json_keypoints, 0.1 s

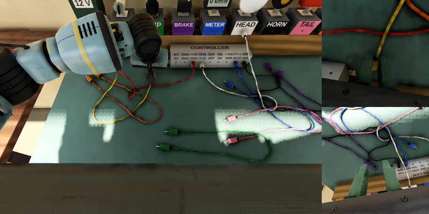R 438 -409 200, 31 0 -95, 0 100 0, 27. L 589 32 32, 31 -4 -95, 11 99 -1, 11. Base. Head 0 60. Camera 192 0 460, 50 0 -87, 0 -100 0
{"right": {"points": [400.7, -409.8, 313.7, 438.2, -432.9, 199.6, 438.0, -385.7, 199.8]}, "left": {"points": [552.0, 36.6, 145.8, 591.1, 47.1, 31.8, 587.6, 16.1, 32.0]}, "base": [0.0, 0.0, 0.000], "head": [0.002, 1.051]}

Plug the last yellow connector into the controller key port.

{"right": {"points": [400.5, -409.6, 313.9, 437.9, -432.8, 199.8, 437.8, -385.5, 200.0]}, "left": {"points": [545.0, 27.5, 182.2, 585.2, 33.9, 68.8, 583.4, 14.0, 68.8]}, "base": [0.0, 0.1, 0.000]}
